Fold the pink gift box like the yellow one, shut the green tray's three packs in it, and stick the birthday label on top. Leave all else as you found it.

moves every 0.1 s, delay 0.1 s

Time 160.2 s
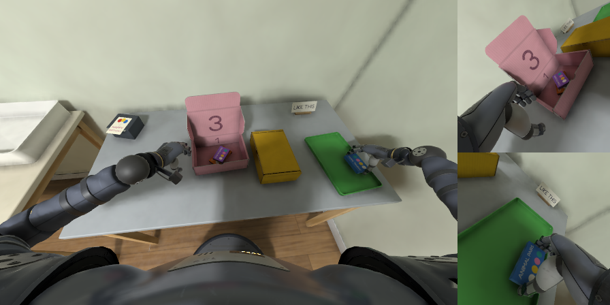C555 R648647342500600500476500597088t516495624i521598625m504598625r488598622l472593608e633582245 L457627328507598520467521408052t515487625i521419625m504419625r488419622l472417609e377595253 E500555

R500480500r500498500
hold
hold
hold
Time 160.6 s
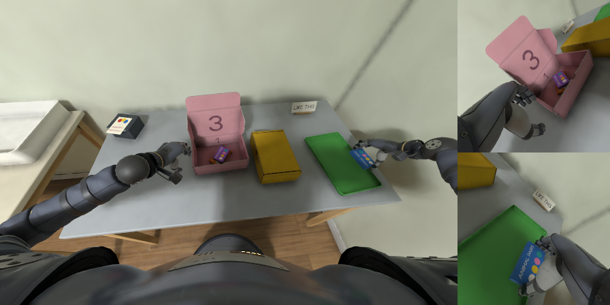C555 R649640342500600500476500597088t516495624i521598625m504598625r488598622l472593608e635579244 L457627328507598520467521408052t515487625i521419625m504419625r488419622l472417609e378595253 E500555

R493490500
R484481501
R469479501500499500500
R456482501500497500500e506481494
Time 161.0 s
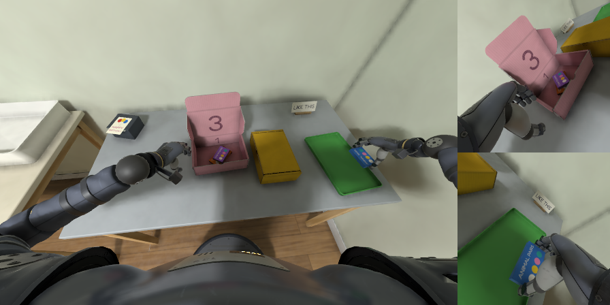C555 R645636342500600500476500597088t516495624i521598625m504598625r488598622l472593608e636576243 L457627328507598520467521408052t515487625i521419625m504419625r488419622l472417609e377595253 E500555

R449486501500494500500e505483497
R448490501500492501500
R448494501500491501500
R447495502500491501500
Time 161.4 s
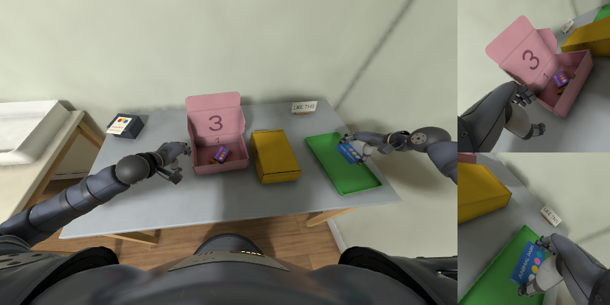C555 R622630342500600500467500595088t516495624i521598625m504598625r488598622l472593608e638571242 L457626328507598520467521408052t515487625i521419625m504419625r488419622l472417609e378595253 E500555

R447495502500491500500
R447496501500491500500
R447497501500491500500
R447498501500491501500
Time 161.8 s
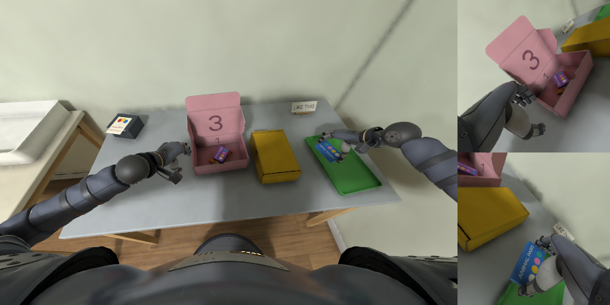C555 R600628343501600500455500589088t516495624i521598625m504598625r488598622l472593608e635579247 L457626328507598520467521408052t515487625i521419625m504419625r488419622l472417609e378595253 E500555

R447498501500491501500
R447498501500491500500
R447498501500491500500
R447498500500491501500
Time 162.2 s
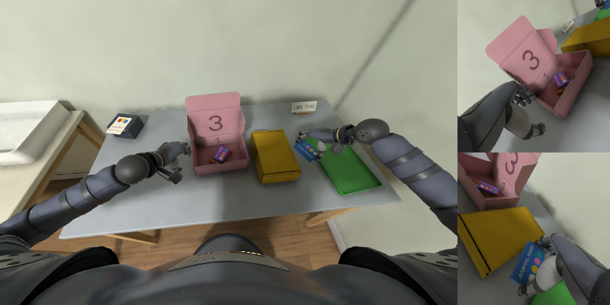C555 R577628343500600500443501582088t516495624i521598625m504598625r488598622l472593608e628589256 L457626328507598520467521408052t515487625i521419625m504419625r488419622l472417609e377595253 E500555

R447498499500491501500
R448498498500491500500
R448498497501490500500
R447499497501491501500
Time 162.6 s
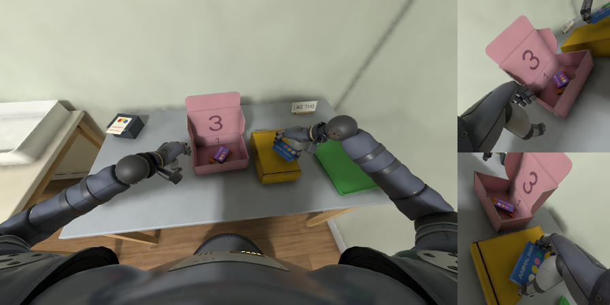C555 R554627342500600500433501574088t516495624i521598625m504598625r488598622l472593608e619598267 L457626328507598520467521408052t515487625i521419625m504419625r488419622l472417609e378595253 E500555

R447499495500491501500t499515502i501491502r500496501
R448498494500491500500
R448499493500492500500
R448500493500494500500t499516502i500491501m500496500r500498500
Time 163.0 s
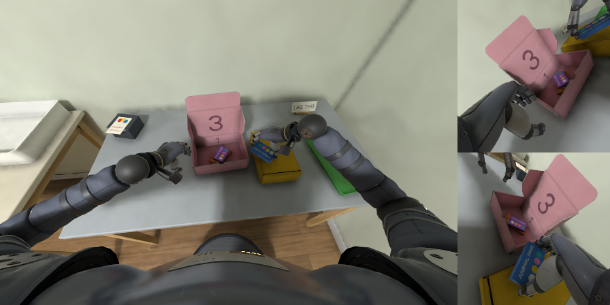C555 R532626340500600500423500564088t515495624i522598626m504598625r488598622l472593608e606604278 L457626328507598520467521408052t515487625i521419625m504419625r488419622l472417609e378595253 E500555

R448500496
R448499501
R450499511
R454501521
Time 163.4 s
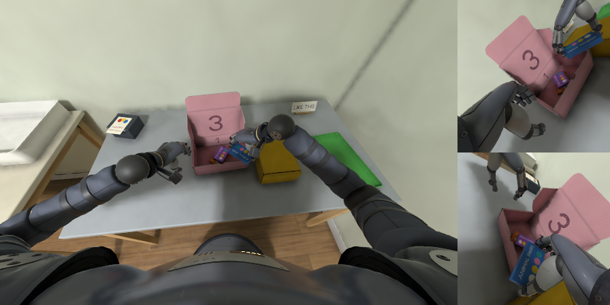C555 R509627340500600500421500561088t515495624i522597625m504598625r488598622l472593608e589608288 L457626328507598520467521408052t515487625i521419625m504419625r488419622l472417609e378595253 E500555

R461511527
R468523527
R479536519
R490544511
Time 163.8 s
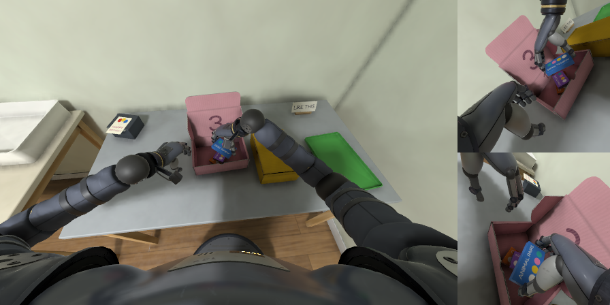C555 R493633350500600500421501561088t515495624i522597625m504598625r488598622l472593608e575609293 L457626328507598520467521408052t515487625i521419625m504419625r488419622l472417609e378595253 E500555

R498536504
R501521501t501512502i500493501m500497500
R501510500t500504501i500498501m500499500r500499500
R501506500t500499500i500501500m500501500r500501500l500501500
